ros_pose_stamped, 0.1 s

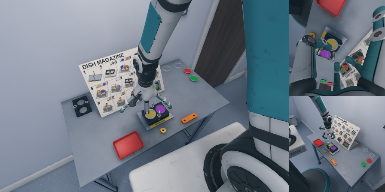R 448 49 141, 0 0 -100, 95 -30 0, 51, tips 0 -33 135, 110 -36 131, 19 27 135, -20 27 135, -111 -35 130. Base. Camera 96 205 687, 57 -25 -78, -40 -92 0
pose: {position: {x: 0.4476, y: 0.0494, z: 0.1407}, orientation: {x: -0.807, y: -0.591, z: -0.003, w: 0.000}}
gripper: {position: 0.0505}
thumb: {thumb_x: 0.0000, thumb_y: -0.0333, thumb_z: 0.1346}
index: {index_x: 0.1100, index_y: -0.0356, index_z: 0.1308}
middle: {middle_x: 0.0192, middle_y: 0.0270, middle_z: 0.1347}
ring: {ring_x: -0.0197, ring_y: 0.0269, ring_z: 0.1347}
little: {little_x: -0.1109, little_y: -0.0355, little_z: 0.1298}
base: {forward: 0.0000, left: 0.0000, turn_left: 0.000}

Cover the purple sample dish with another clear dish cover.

pose: {position: {x: 0.4442, y: -0.0053, z: 0.1410}, orientation: {x: -0.791, y: -0.612, z: 0.002, w: -0.001}}
gripper: {position: 0.0355}
thumb: {thumb_x: 0.0000, thumb_y: -0.0293, thumb_z: 0.1322}
index: {index_x: 0.1101, index_y: -0.0355, index_z: 0.1307}
middle: {middle_x: 0.0183, middle_y: 0.0246, middle_z: 0.1336}
ring: {ring_x: -0.0184, ring_y: 0.0246, ring_z: 0.1338}
little: {little_x: -0.1120, little_y: -0.0358, little_z: 0.1287}
